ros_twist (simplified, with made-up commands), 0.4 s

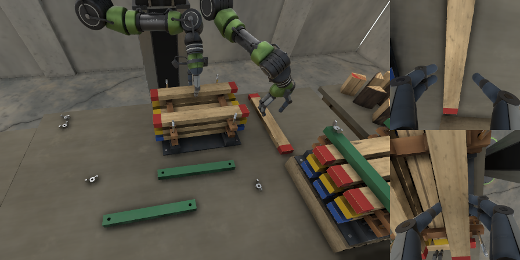R 252 90 149, -1 0 -100, -100 1 1, 44, tips 0 -31 145, 12 30 146, -12 30 146. L 354 415 72, 0 0 -100, 0 100 0, 66, tips 0 42 145, 12 -41 146, -12 -41 147. Base. Camera 888 -41 629, -64 14 -75, 19 98 3

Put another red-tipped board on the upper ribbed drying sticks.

right_twist: {linear: {x: -0.001, y: -0.001, z: -0.026}, angular: {x: 0.00, y: 0.00, z: 0.00}}
right_gripper: {position: 0.034}
right_thumb: {thumb_x: 0.000, thumb_y: -0.053, thumb_z: 0.016}
right_index: {index_x: 0.000, index_y: 0.048, index_z: 0.014}
right_middle: {middle_x: 0.000, middle_y: 0.044, middle_z: 0.012}
left_twist: {linear: {x: 0.000, y: 0.000, z: 0.000}, angular: {x: 0.00, y: 0.00, z: 0.00}}
left_gripper: {position: 0.066}
left_thumb: {thumb_x: 0.000, thumb_y: 0.000, thumb_z: 0.000}
left_index: {index_x: 0.000, index_y: 0.000, index_z: 0.000}
left_middle: {middle_x: 0.000, middle_y: 0.000, middle_z: 0.000}
cmd_vel: {linear: {x: 0.000, y: 0.000}, angular: {z: 0.000}}
